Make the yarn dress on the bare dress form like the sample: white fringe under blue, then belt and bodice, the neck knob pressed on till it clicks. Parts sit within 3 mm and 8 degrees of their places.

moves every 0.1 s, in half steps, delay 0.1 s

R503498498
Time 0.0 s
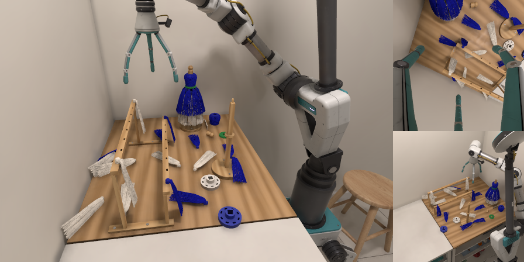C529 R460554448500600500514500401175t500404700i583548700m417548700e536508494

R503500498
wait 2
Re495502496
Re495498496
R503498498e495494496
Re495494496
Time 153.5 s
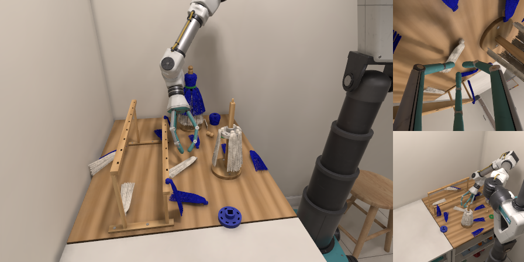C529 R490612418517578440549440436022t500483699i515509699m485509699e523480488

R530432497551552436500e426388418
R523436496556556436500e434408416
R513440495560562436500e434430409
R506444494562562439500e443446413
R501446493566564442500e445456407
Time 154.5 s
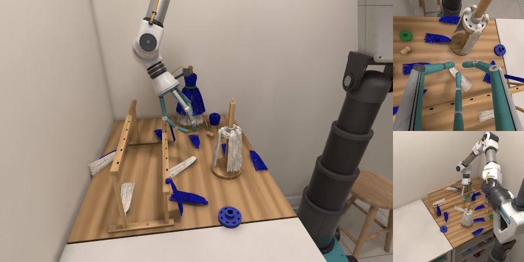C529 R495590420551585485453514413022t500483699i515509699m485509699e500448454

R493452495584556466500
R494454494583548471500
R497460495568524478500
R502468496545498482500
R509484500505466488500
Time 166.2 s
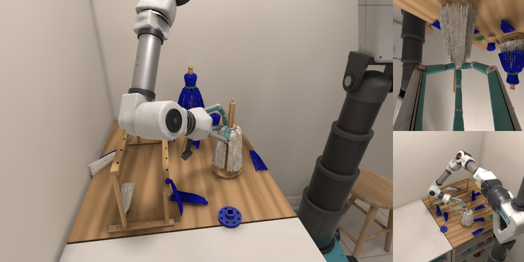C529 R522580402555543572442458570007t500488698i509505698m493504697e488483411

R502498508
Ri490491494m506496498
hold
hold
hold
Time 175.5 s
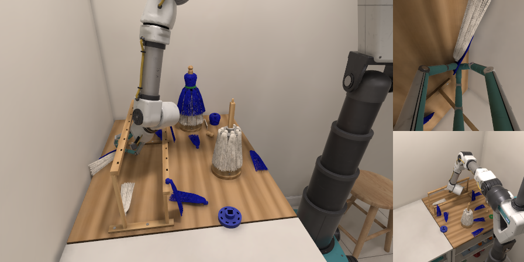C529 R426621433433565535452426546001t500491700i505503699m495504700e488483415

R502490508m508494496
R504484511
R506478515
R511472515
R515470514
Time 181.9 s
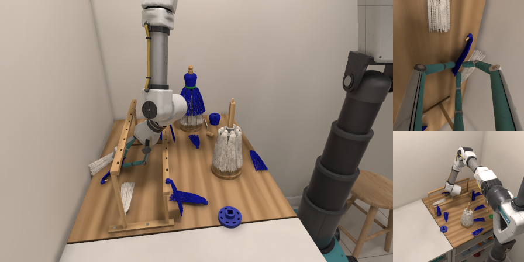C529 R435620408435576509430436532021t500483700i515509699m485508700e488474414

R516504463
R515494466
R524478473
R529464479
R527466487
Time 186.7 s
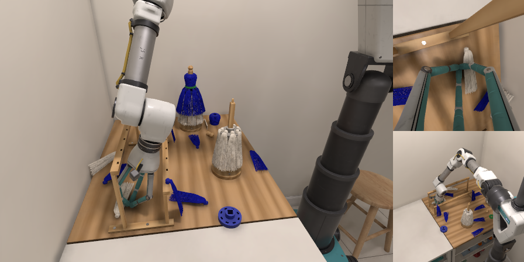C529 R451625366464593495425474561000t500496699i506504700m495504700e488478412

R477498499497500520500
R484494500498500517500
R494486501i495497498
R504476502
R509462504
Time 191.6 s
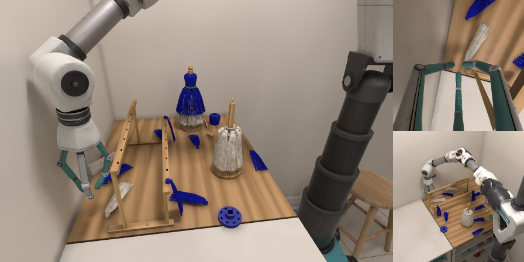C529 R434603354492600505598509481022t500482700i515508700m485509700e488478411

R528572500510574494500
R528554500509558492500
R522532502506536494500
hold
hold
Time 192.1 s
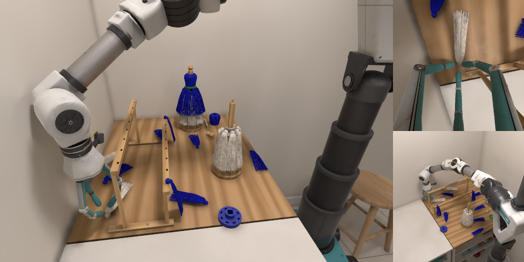C529 R438616354501599513581506442022t500483700i515508700m485509700e491494401

hold
hold
R503512505
R504528507
R505538509
R505538509
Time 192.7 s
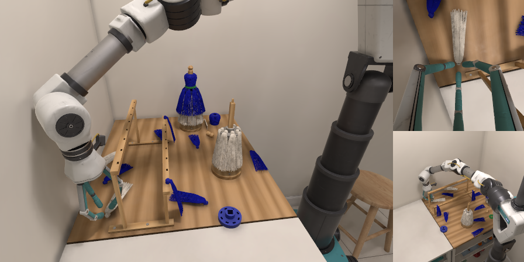C529 R439619355502599513580506441022t500482700i515508700m485509700e492498399

R504528507
R505520504t500503500i497499500m502499500
R503512505t500505498i495497498m505497498
Rt500502500i498499500m502499500
hold
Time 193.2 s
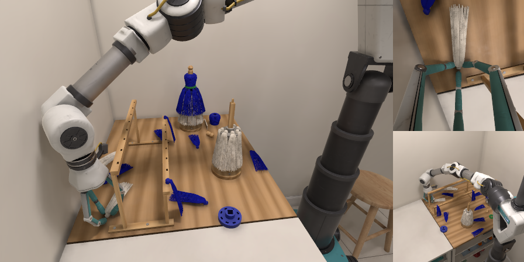C529 R439625355502599513580507441016t500485699i512507699m487508699e493502397

R504498502m499500500
Rt500505498i493496497m505496498
Rt500510496i488493495m511493496
Rt500511496i487492495m512493496
Rt500507498i491494497m508496498
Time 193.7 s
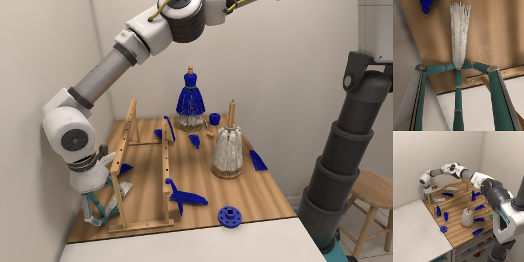C529 R439626355502599513580507441009t500488698i509506698m492504698e494502397

R504494502t500505499i493495498m505497499
R505488502
R505480502m506497498
R503462498
R503448498
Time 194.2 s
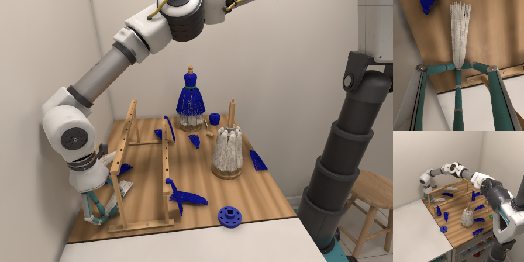C529 R439624355501599513580507441009t500488699i509506699m492505698e493501397

R503452498
hold
R504484500
hold
hold
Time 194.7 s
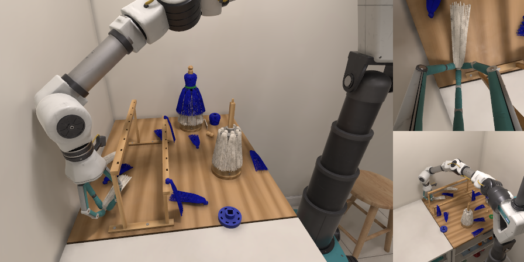C529 R438618355501599513580507441009t500488699i509506699m492505698e491496399

Ri494494497
R502494503499500503500
R495478507497494511500
R487456514495488516500
R481432520494482517500
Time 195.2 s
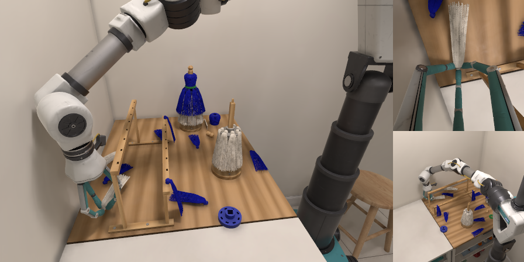C529 R437616355497599512582509443009t500488699i510505699m492505698e490492402

R479418524494478513500
R483412523495476507500
R488410523498478504500
R495412524497480499500
R500410525496482498500
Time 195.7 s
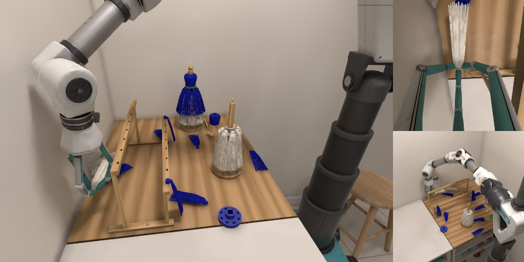C529 R433602358490599508588513454009t500488699i510505699m492505698e488479410

R510404529496480493500
R518392536497478490500e505436553
R533378546495474482500e510426563
R549368555492472474500e517424575
R573368569488474467500t500506498i492493496m508496496
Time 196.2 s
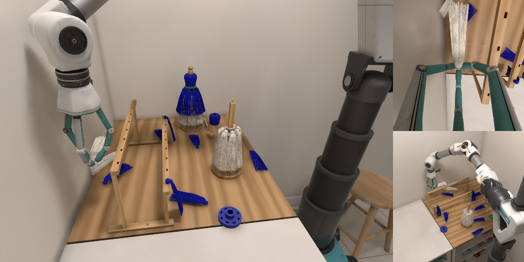C529 R436582364495600504594506468009t500488699i510505699m492505698e488464421

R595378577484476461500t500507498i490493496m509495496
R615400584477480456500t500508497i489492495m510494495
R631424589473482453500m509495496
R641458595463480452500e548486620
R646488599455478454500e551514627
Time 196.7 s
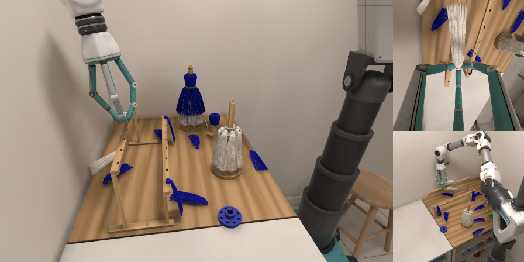C529 R457561379521597493596478484008t500488698i510505698m493504697e495447441

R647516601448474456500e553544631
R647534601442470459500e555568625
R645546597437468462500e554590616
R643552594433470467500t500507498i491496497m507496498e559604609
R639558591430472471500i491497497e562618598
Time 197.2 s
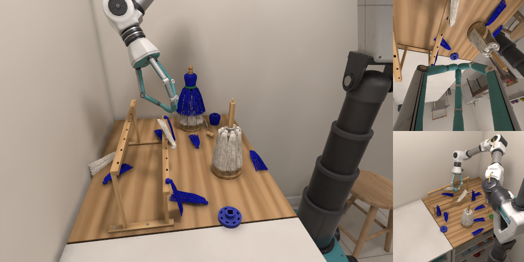C529 R489565400553577465585450519000t500493697i506501697m496502696e510456472

R636562586430474473500t500496503i503503503m495503504
R601548560448480481500t500496502i502502502m497502502
R561530530t500502500i495498499m504498499
R526510509t500501501i501501501m498501501
Rt500500501
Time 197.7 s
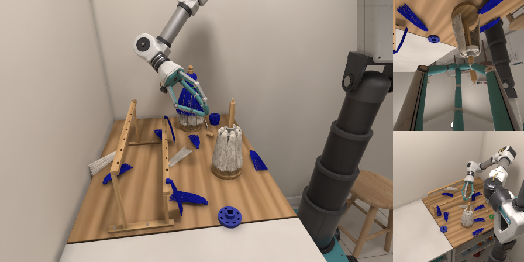C529 R507572410567556450575450544000t500492699i505502698m495502698e518472483

hold
R502498499i501501500m499501500
R502500499502502503500t500497500i503502500m497502500
R499510503508506514500t500492500i507504500m493504500
R495520507516510528500m494504500
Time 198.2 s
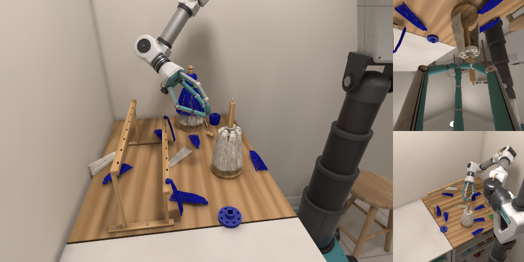C529 R507573411565557450576451544013t500487700i511506700m489506700e519471484

R492532514523516540500
R489538518528520549500e532434521
R488540519527522551500e523420508
R488542519525524552500e514416497
R489542518524524551500
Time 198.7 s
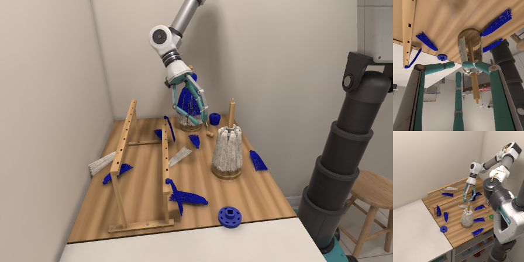C529 R504581414542579454591469529022t500483700i515508700m485509699e524462488

R489544518523526553500
R488546519522526554500
R488548519521526557500
R488548516518526556500
R489544513515524551500
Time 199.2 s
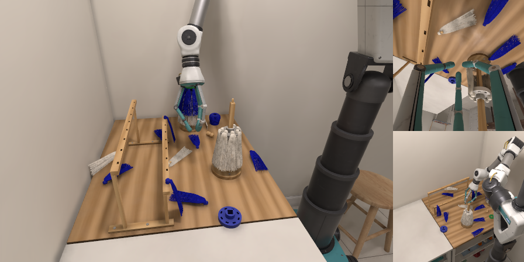C529 R499592419503593464600501510022t500483700i515508700m485509699e527450487

R490536510513520543500e426490430
R490528510511516535500e403490399
R491520508507512528500e387488366
R495518503504510523500e387500350
R499516498502510520500e401514358
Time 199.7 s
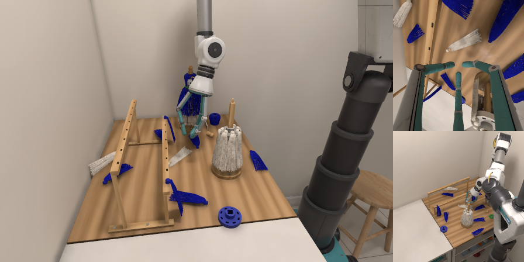C529 R494599422474592472596527498022t500483700i515508700m485509699e512446471

R500520500503510521500e411538360
R498528505505514529500e411578343
R493540511507518540500e413622331
R483552514507522549500e427668327
R470560517509522557500
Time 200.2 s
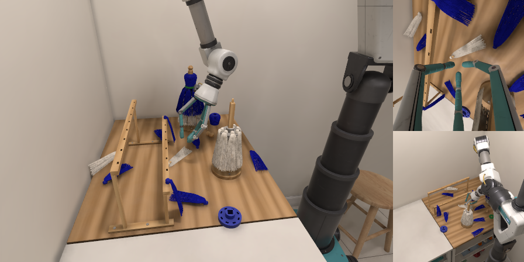C529 R491604423455587477589544491022t500483700i515508700m485509699e494454441

R451568514510520559500
R440570511508518555500e501674405
R440558504506514543500
R452544504504510528500
R470528503
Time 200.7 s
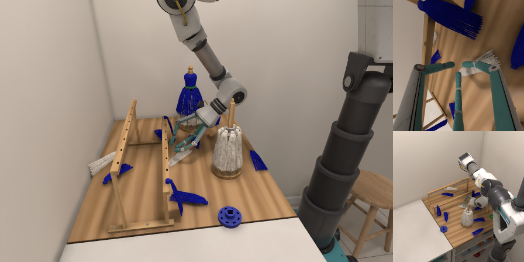C529 R480616426427568487569571484022t500483700i515508700m485509699e489488416

hold
hold
hold
hold
hold
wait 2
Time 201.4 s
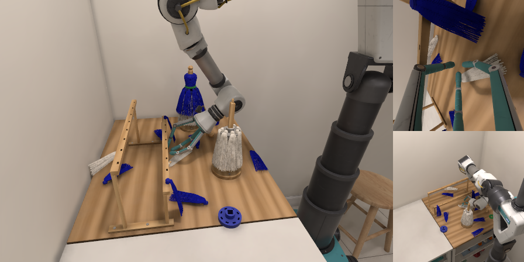C529 R476618426424565489565574483022t500483700i515508700m485509699e490494415

R502498499
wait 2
R515488498482508496500t500498500i502502500m498501500
R529476495461514492500e498488522
R538466494438522484500m498501500e499484531
R539464492424526479500e499484531
R531470489415528472500
R519480485411528468500
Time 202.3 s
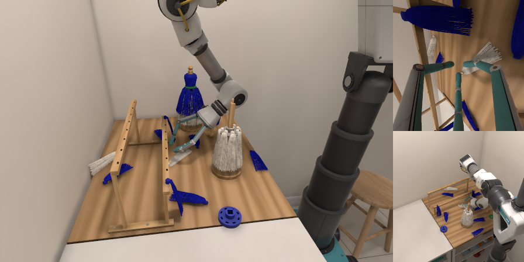C529 R481614425427565479567561458026t500481700i517510700m483510700e490492419

R504494482410528464500
R493504479411526461500
R478514478416524458500
R469522474423522458500
R463528475438518464500
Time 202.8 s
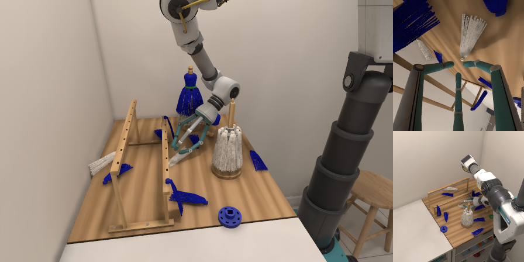C529 R482613420437562453564508424026t500481700i517510700m483510700e490494421

R466530476455514470500
R477520483474508483500
hold
hold
hold
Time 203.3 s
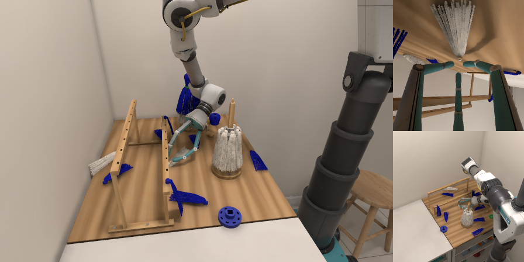C529 R477618415443557440556473422026t500481700i517510700m483510700e491499422

hold
R494510494500502500500
R489520488
R487526485
R487524485
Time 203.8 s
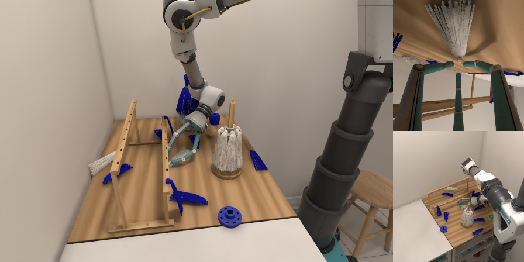C529 R475620413443557440555472421026t500481700i517510700m483510700e492500422

R493516488
R499508489499502498500
R507502489498504492500
R517498486498506488500
R524494482494506481500
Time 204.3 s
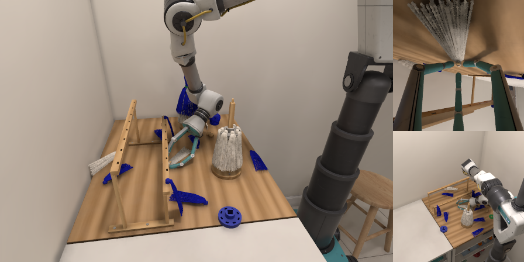C529 R475623411444558441553471421026t500481700i517510700m483510700e492501421

R529494479492504477500
R535494480495498482500
R539494480499492489500
R541496483504486495500
R539498487506482499500
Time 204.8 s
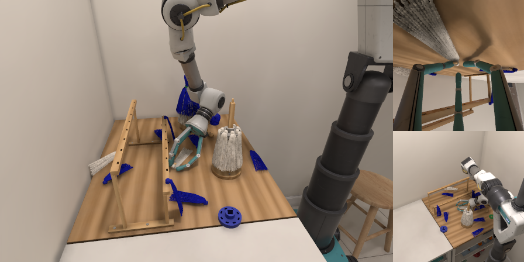C529 R481623408450562439550463422026t500481700i517510700m483510700e491498421

R533500493508478502500
R530500497506474503500
R529500498506474503500
R532500500506474503500
R533500502506474503500
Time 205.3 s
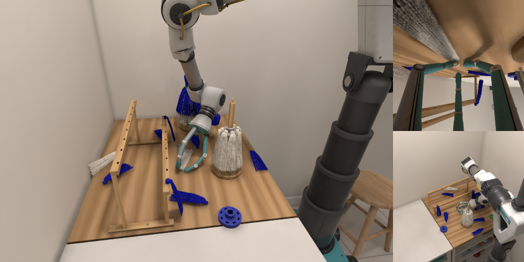C529 R488623406459564435562467429026t500481700i517510700m483510700e491497420

R535500501506476503500
R534500504502480503500
R532498505496484500500
R525492507
R517484509
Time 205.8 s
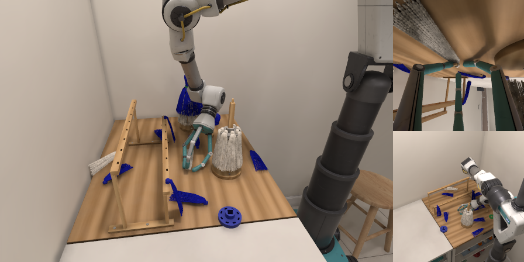C529 R495623407468564430572469438026t500481700i517510700m483510700e492499421

R511470512
R511462515
R507466512
hold
hold
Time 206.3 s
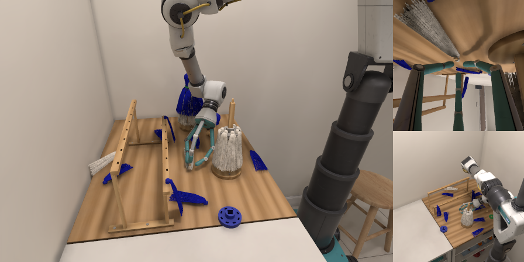C529 R497618409469564430572468439026t500481700i517510700m483510700e491496421

hold
hold
R497486499513496499500t500502500i498499500m502499500
R491476500529492498500t500505498i494496498m505497498
R487464498545488495500t500502500i499499500m502499500
R490462494553486493500
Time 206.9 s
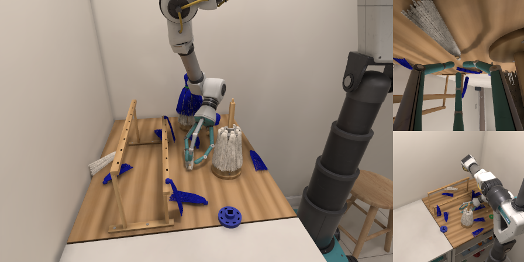C529 R496616410471570435574473438019t500484699i513508699m486508699e489486421

R491462489559484490500i502501501e497338506
R494466485560482489500
R496470481561482486500
R500476479560482484500
R501482477559484483500
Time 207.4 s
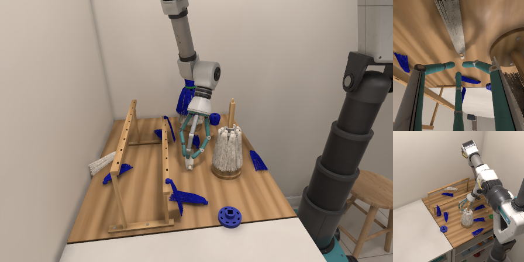C529 R494612409479590461579492439022t500483700i515509700m485509699e489461422

R502486476556484482500
R506492474547486482500
R509498474538490483500
R507504475532492487500
R504510479526492490500
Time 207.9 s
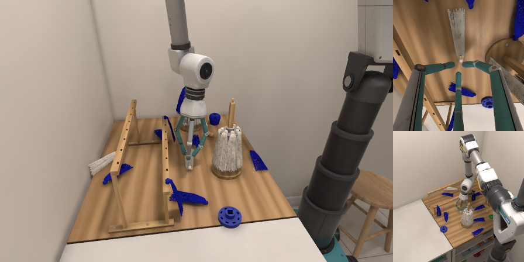C529 R494611408492600495584504446022t500483700i515509700m485509699e491449415

R501516481523494492500
R500520484520494491500
R499522487517496493500
R500522491512496493500
R502516495
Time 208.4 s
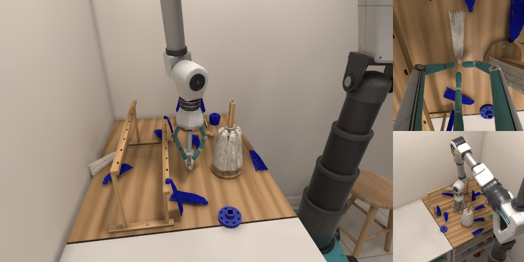C529 R494614405498599511587507451022t500483700i515509700m485509699e491451398

hold
R503502501
hold
hold
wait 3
R504498502
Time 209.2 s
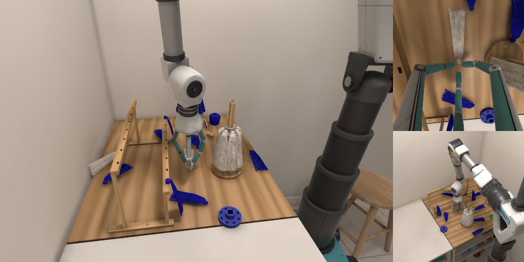C529 R494616404500599514588507452022t500483700i515509700m485509699e491453395

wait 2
R508514507501498511500
R514530513502496520500
R514538513502496520500
R509538511e495550487
R502530508e492540514
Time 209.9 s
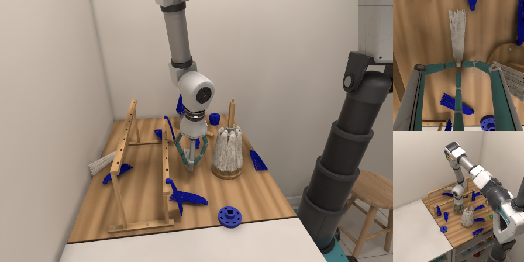C529 R495621406492599515587514454022t500483700i515509700m485509699e492458388

R499522507t500503500i497498500m502499500e490526527
R500514504t500505498i495497498m505497498
R501508502t500502500i498499500m502499500
hold
Rt500499500
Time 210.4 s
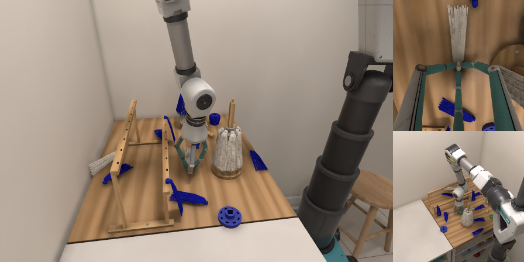C529 R495625407490598515587515454015t500486699i512507699m488507699e491463390

Rt500505498i493496498m506496498
Rt500503500i498498500m502499500
Rt500499501i501500500m503498501
Rt500502499i496497498m503499499
Rt500504498i493495497m505497498
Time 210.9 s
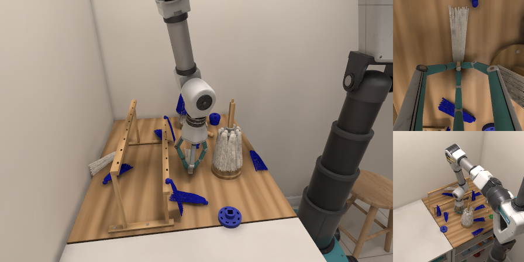C529 R495625407490598514587515454013t500487700i512507700m490506699e491463390

Ri493496498
R503492501
R504482500i495497499
R507464496
R506450494
